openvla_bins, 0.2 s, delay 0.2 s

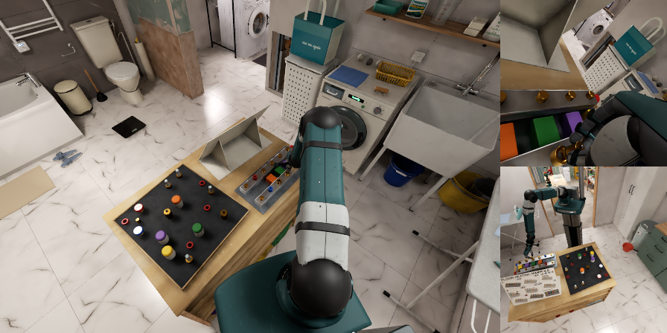R 195 8 1136, 0 62 79, 14 -78 61, 6, tips 15 36 124, 24 56 125, 6 57 125. Base. Head -18 52. Camera 1001, 0 -62 -79

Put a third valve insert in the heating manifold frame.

128 130 131 128 128 128 0 128 128 128 128 128 128 128 128 128 128 128 128 128 128
